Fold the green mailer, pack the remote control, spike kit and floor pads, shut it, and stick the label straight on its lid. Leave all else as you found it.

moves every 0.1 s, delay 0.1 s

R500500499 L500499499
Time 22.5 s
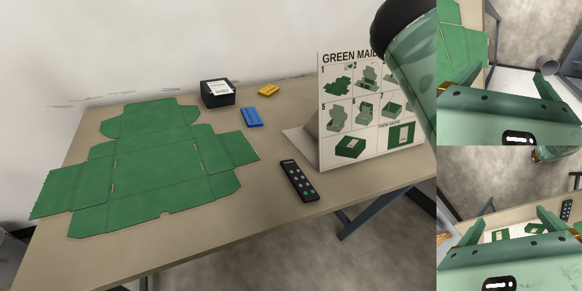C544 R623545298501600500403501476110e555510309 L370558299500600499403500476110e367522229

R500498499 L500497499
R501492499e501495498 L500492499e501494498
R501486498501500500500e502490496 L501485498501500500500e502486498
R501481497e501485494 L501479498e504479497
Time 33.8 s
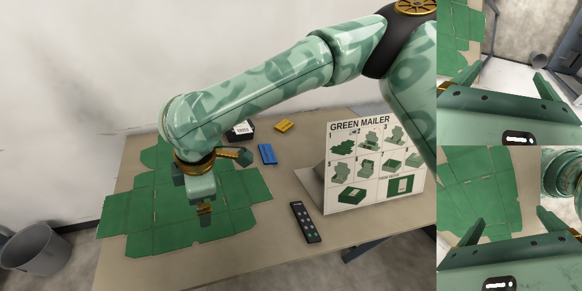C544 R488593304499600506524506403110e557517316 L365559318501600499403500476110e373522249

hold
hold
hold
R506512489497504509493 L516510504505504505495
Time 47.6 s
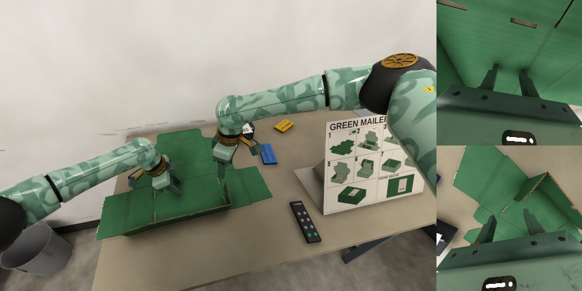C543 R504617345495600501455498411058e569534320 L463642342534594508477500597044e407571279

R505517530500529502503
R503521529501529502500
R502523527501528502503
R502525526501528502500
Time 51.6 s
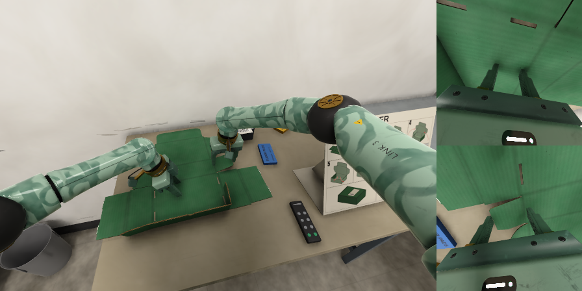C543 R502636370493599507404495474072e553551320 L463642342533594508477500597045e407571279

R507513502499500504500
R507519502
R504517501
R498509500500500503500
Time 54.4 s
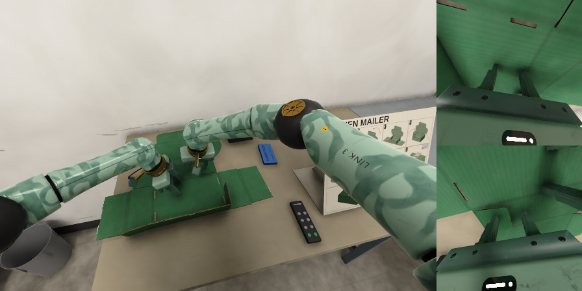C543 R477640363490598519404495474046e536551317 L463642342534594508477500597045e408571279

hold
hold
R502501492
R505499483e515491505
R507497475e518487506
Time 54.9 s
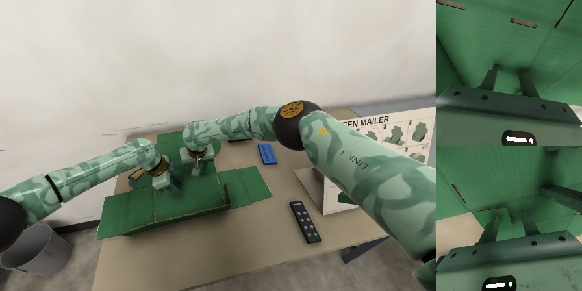C543 R477640362490598519404495474046e536551317 L463642342534594508477500597045e408571279

R508495473500499500503 L500507500
R506495479500491500500 L500501500
R505495488500482500505 L499492499500500501503
R505494492500476500500 L494477495500500503500
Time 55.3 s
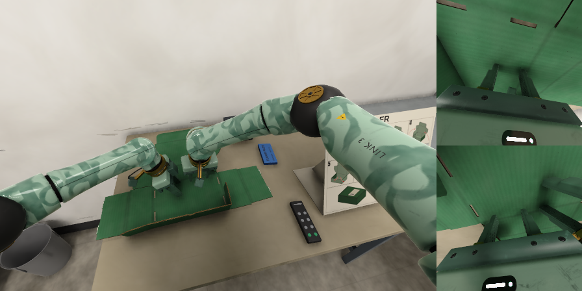C543 R480638351489597519405495469049e543545319 L463642342533594508477500597045e407571279

R505494490501473500504 L489463489499500506500
R504495489501472501500 L484455484498499509500
R504497490501471501505 L482453479497499510505
R504498491501471500500 L483465466496500511500
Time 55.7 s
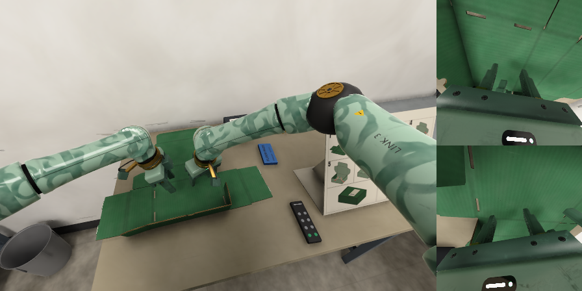C544 R482636347482597515424495435058e551545320 L459628338526596507476499597048e401562278

R503500490502472500505e511503500 L486479453496500511503e478472491
R502501489502472500500 L489490445497499511500
R502502489501472500505 L491495442497499511503
R502504490501472501500 L491499442498499509500
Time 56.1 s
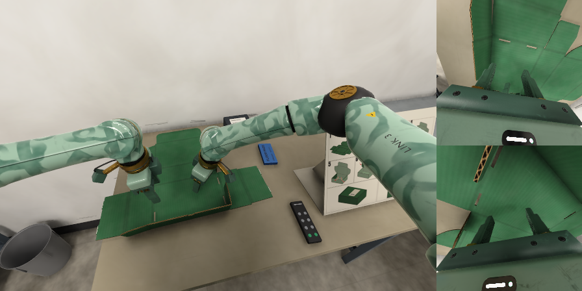C544 R483636343476597508458497409068e557547320 L453618320510599504475499597056e391550274

R502505490501472501504 L490503444501500507500
R501505489502472500500 L490508444505500506500
R501505490502473500503 L490514449509500505503
R501505492501477500500 L491528464513500505500
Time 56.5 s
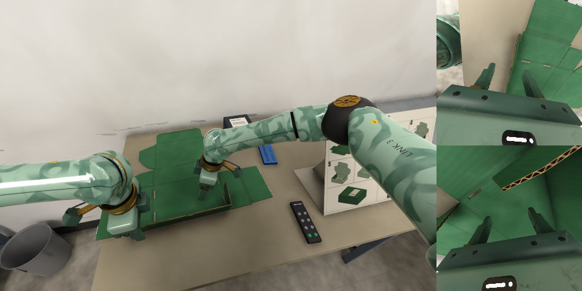C544 R483637339474597499499499400077e560552320 L448619296499600507475493597059e383547268

R501505493501482500500 L494541482516500505500
R500506496501489500500 L497543495515500504500
R500508498500496500500 L498537501513500503500
R500508500 L499521502508501502500
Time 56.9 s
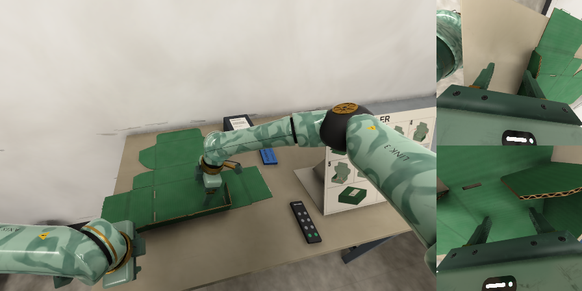C544 R484640336475597494526500403080e560555319 L446634286492596528476471593062e381560263

R500507500 L499507502
R500506500e498501499 L492500510
R500507499e499501499 L485500518
Re500502499 L485500522
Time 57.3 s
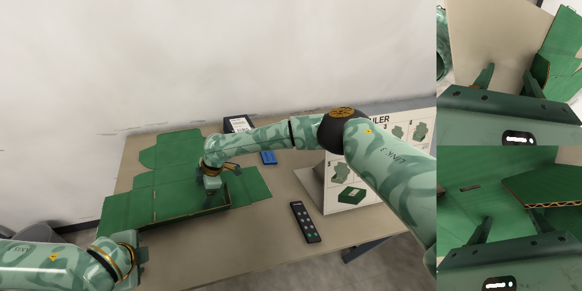C543 R483642336475597493526500404080e559557319 L444639289491593535477464590062e381564262

L490500523499500500500
L495499524496499499500
L500497523492499498500
L506497523489500497500
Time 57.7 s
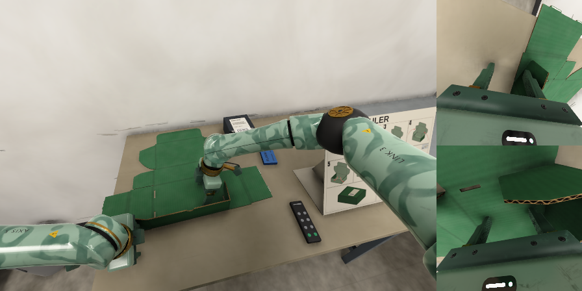C543 R483642336475597493526500404080e559557319 L440640298492594532476467591061e380560262

L511498522487500496500
L516498518487500496500
L519498514488500497500
L519499510489500497500
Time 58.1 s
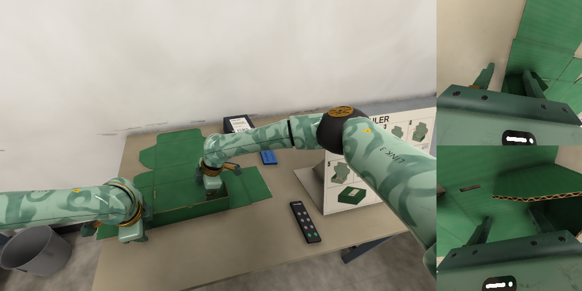C543 R483642336475597493526500404080e559557319 L444639307496599514475486596062e386557269

L519499508490500497488
L519499507494500498500
L519500506498500499472
L518500504
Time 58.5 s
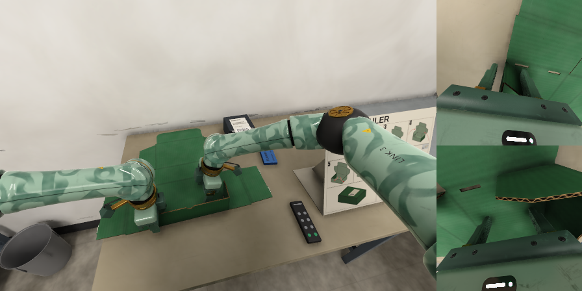C543 R483642336475597493526500404080e559557319 L452638310500600500475500597049e394557276

L516500502500500500490
L513500500500500500484
L510500499500500500489
L505500499
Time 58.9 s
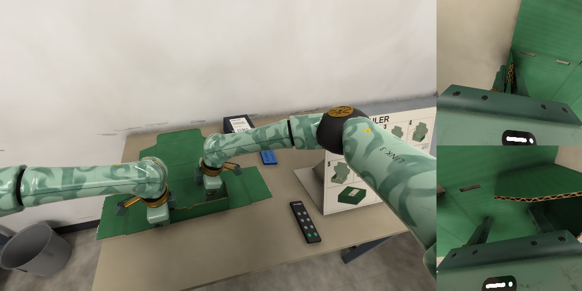C543 R483642336475597493526500404080e559557319 L459639311500600500475500597016e399558279

hold
L500500500500500500497
hold
hold
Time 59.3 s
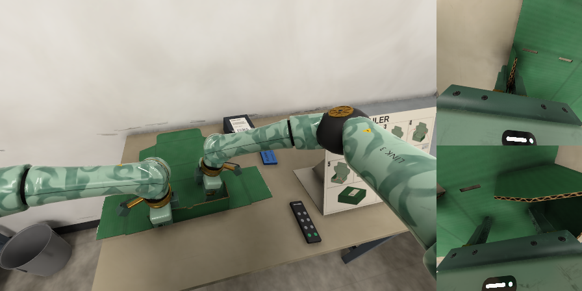C543 R483642336475597493526500404080e559557319 L460639311500600500474500597011e400558280

L500499499500500500529
L499493498
L498485498499500500515
L497472500
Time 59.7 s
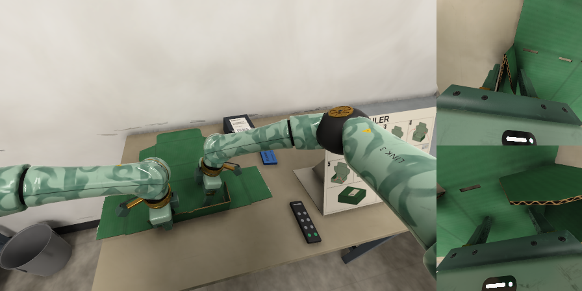C543 R483642336475597493526500404080e559557319 L460637310500600500474499597040e400557280

L495461503500499500505
L488457510500492499500
L481460517500484498503
L475474522500477498500
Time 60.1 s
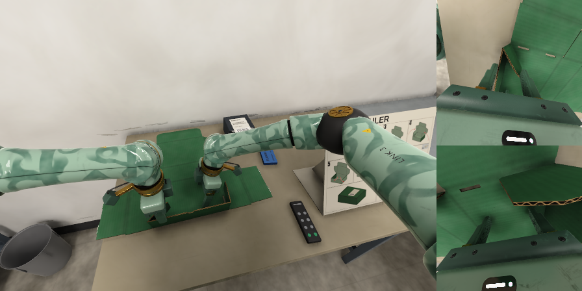C543 R483642336475597493526500403080e559557319 L457623312500600500470500595048e396547279

L474490525501473498503
L473499526501471498500
L473501526501470498504
L474502526501471498500
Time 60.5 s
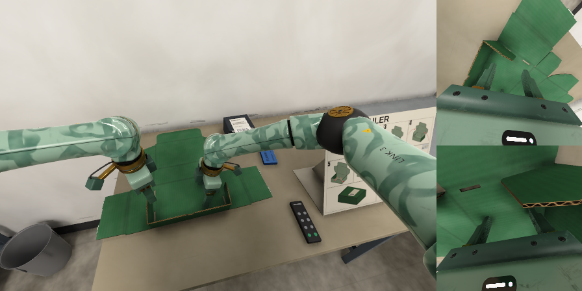C543 R483642336475597493526500403080e559557319 L446616322503600502437500577054e392542276

L476504526501471498503
L478509525501471498500
L480513524501471498503
L483518523502472498500
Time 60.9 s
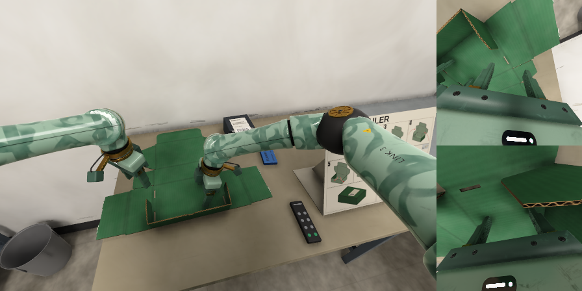C543 R483642336475597493526500403080e559557319 L436618333505600504410502543061e391544276

L485522523502471498504
L486524522501472499500
L487524520501474499500
L489522518502477499500
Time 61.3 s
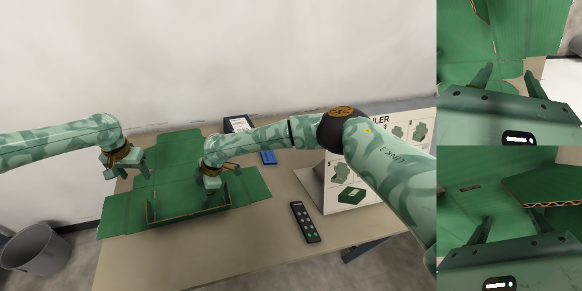C543 R484642336475597493526500403080e559557319 L429627343505600507400504502068e395549278

L492517514502481499500e510508505
L496509507501490499500e506503504
L499503503
hold
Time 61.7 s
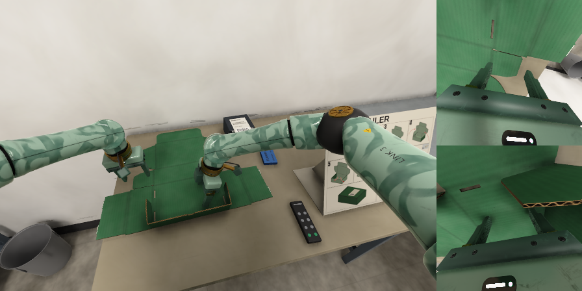C543 R483642336475597493526500403080e559557319 L426634348504599509403506475068e400553280

hold
R500508499 L500509501
L499519502
L501523502
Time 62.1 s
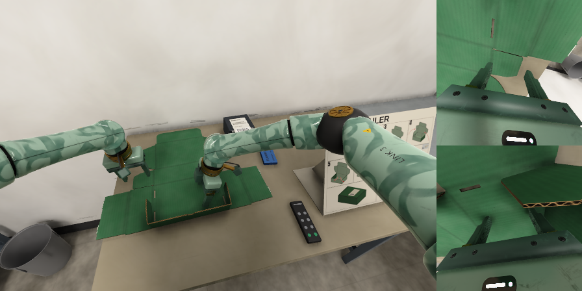C543 R483642336475597493526500403080e559557319 L426635349504599510403506475068e400554281

L503520502
L507512502
L509504503
R500509499 L507500503
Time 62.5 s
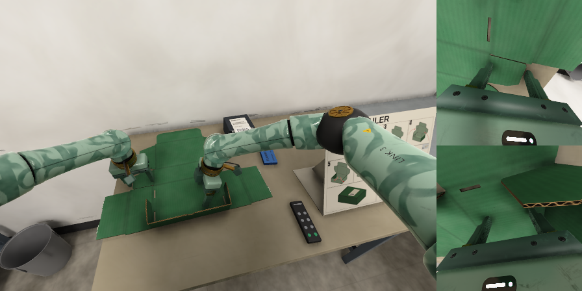C543 R483642336475597493526500403080e559557319 L427643349504599510403506475069e404559281

L505498502
hold
hold
L504499501
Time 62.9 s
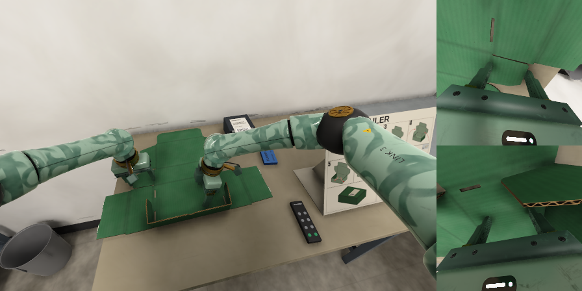C543 R484642337476597493526500403080e559557319 L428643350503599510403505475070e405559282

hold
L504498501
L505492501
L505485502
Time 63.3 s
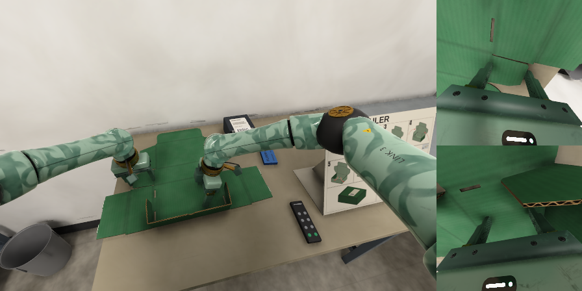C543 R484642337475597493526500403080e559557319 L428642350503599510403505475070e405559282

L508481502
L508483502
L501498500500501498500
L494513498501500496500
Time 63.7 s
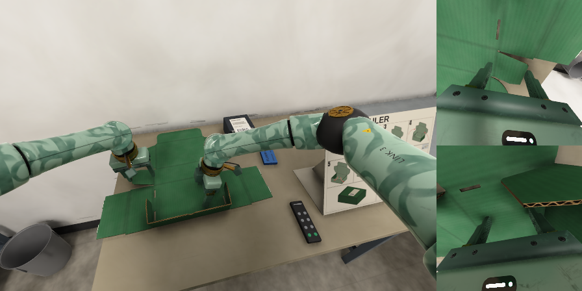C543 R484642337475597493526500403080e559557319 L429635350503599510403505475069e403555282

L493520499
L496518500
L502509501501500498500
L504500501502500496500
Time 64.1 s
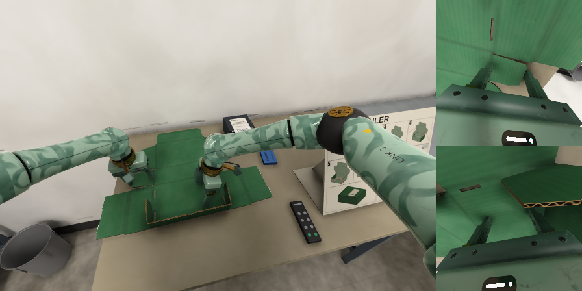C543 R483642336475597493526500403080e559557319 L427642350506599511404509475068e403559281

L505490502505500490500e484495492
L504484502508500485500
L505480501509499482500
L505480501509499481500
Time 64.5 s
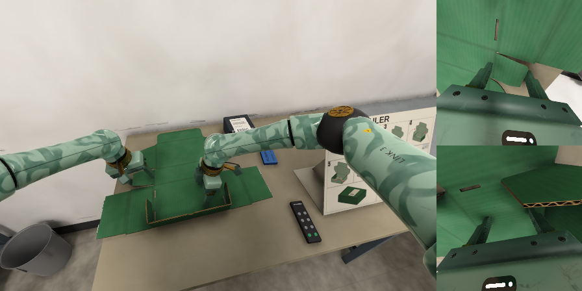C543 R484642337475597493526500403080e559557319 L428639350519597518406523476069e396558277

L506480501508498482500
L506480502507498485500
L507483503505499490500
L509487503503499496493
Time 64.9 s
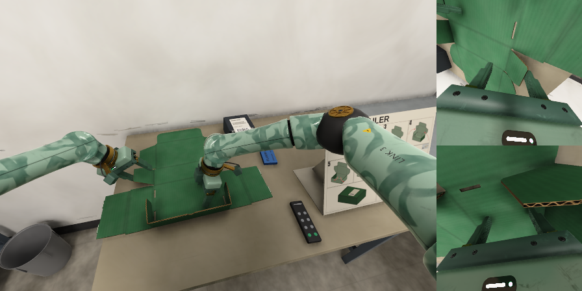C543 R484642336475597493526500403080e559557319 L431630350542586530415549478069e387560269

L513493504500499506500
L515500505497500514488
L516504505494500521500
L516507505493500525495
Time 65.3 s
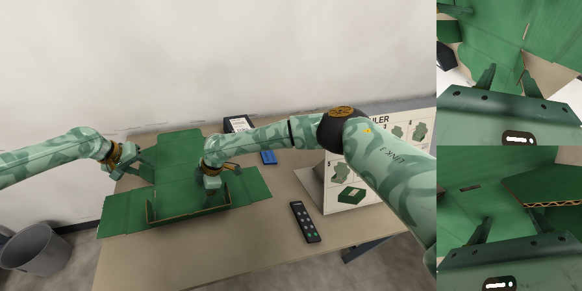C543 R484642337475597493526500403080e559557319 L436626352536588531413544478055e389556272

L518508506494499523500e542483530
L520509507496499518496
L521509507497500512500
L521510506498500507500
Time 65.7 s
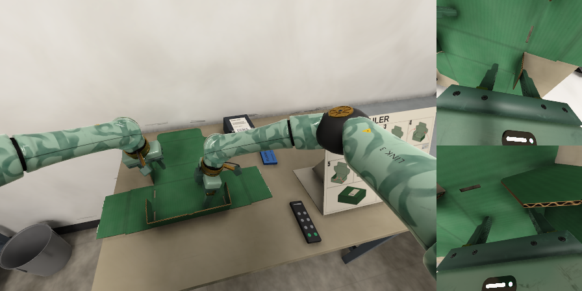C543 R483642337475597493526500403080e559557319 L444630354506597523404512475047e405550284

L519513505499500504500
L517515505
L514516504
L510515503
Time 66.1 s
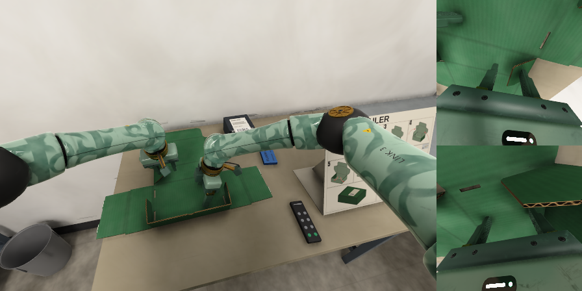C543 R483642336475597493526500403080e559557319 L452635356499598521403505475047e417554288

L507513502
L502509502501500499497
L496496504
L487483506500500500493
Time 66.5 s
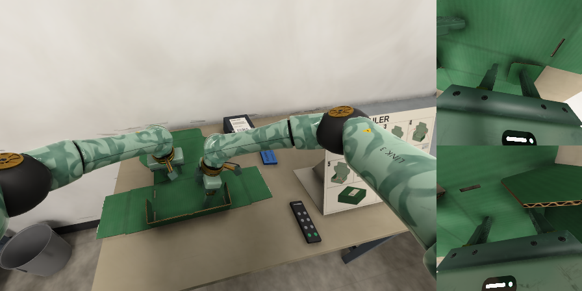C543 R483642336475597493526500403080e559557319 L455640357500598521403505475043e421558288

L476478509498500501500
L466481511495500501488
L460485508494500502500
L461489503495500502492
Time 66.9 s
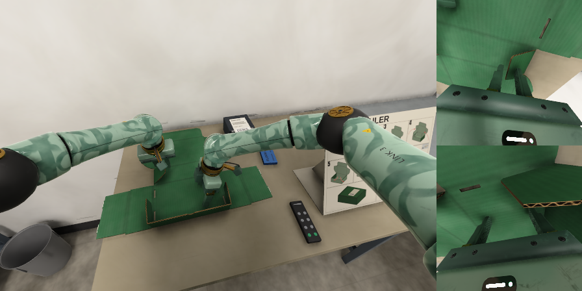C543 R483642337475597493526500403080e559557319 L446632360499598519403504475024e418554288

L474493501497500502500
L491497501498500501484
L500499502
hold
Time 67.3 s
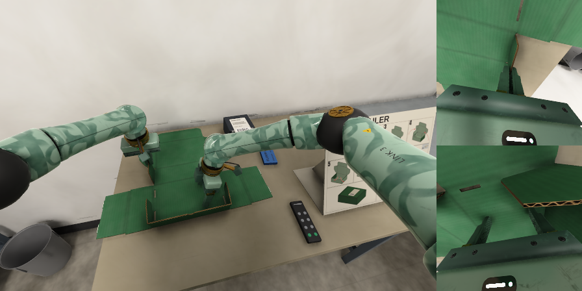C543 R484642337475597493526500403080e559557319 L435629361497599513403500475002e416554288

hold
L500495498509500503500e479484495
L501490493518500505507
L501488486525500507500
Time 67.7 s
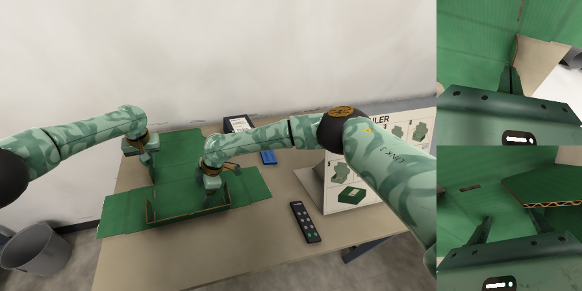C543 R483642337475597493526500403080e559557319 L435628361496599514403500475002e413551287

L503487482525500506500
L507486477516501503500
L509489474
L510495472499500499507
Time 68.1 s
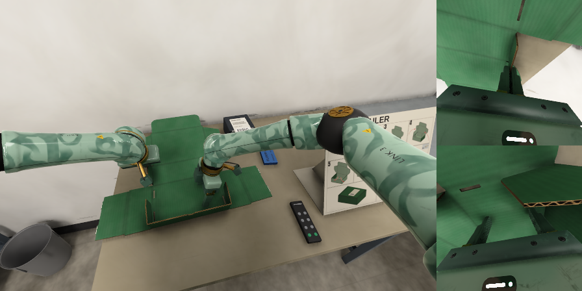C543 R483642336475597493527500404080e559557319 L436623353487586549403499475003e399542281

L510499472
L509503472
L509507472499501500500
L509511473
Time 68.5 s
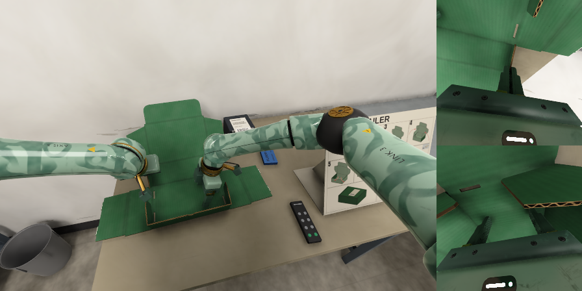C543 R483642336475597493528500404080e559557319 L439622342487586549403500474003e395540278

L508515475
L506517480
R502508500 L504516485
R502502500 L503515491
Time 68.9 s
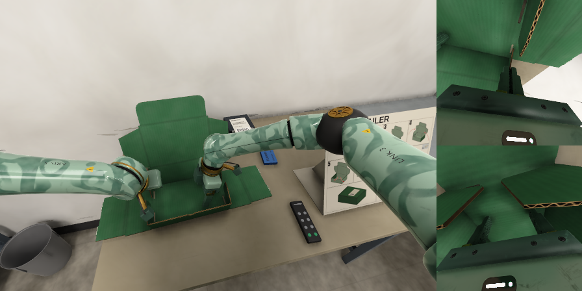C543 R483642336475597493528500404080e559557319 L442626333487586550403500475003e394542278

R502494500500502499497 L502514496e503506502
R504481500501501497500 Le503504502
R507468500502501494497 L499506499
R510459499502501491500 L499504499
